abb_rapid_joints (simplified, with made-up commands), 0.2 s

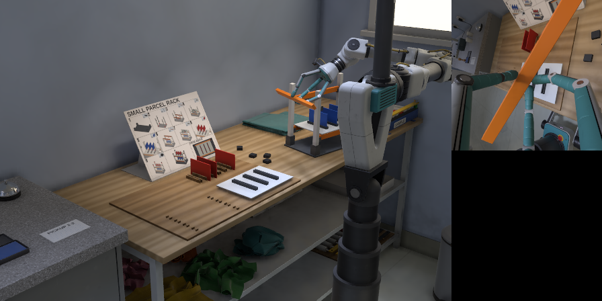R joints 95 101 -84 128 128 -53 139, 466 -301 306, 42 71 -57, -29 -50 -82, 20, tips 0 -23 199, 9 10 197, -9 10 197. Torso joints 371. Base. Camera -753 1615 945, 60 -72 -36, -77 -64 0
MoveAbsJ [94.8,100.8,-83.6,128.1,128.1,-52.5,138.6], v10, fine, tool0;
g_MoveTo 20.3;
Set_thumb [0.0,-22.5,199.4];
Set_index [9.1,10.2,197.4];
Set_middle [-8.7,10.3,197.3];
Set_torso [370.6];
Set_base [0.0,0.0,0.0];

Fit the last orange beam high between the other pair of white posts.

MoveAbsJ [97.3,110.2,-86.5,131.2,127.5,-46.1,140.8], v200, fine, tool0;
g_MoveTo 5.2;
Set_thumb [0.0,-15.6,197.5];
Set_index [10.5,5.8,197.1];
Set_middle [-10.2,5.9,197.0];
Set_base [-0.1,0.1,0.0];
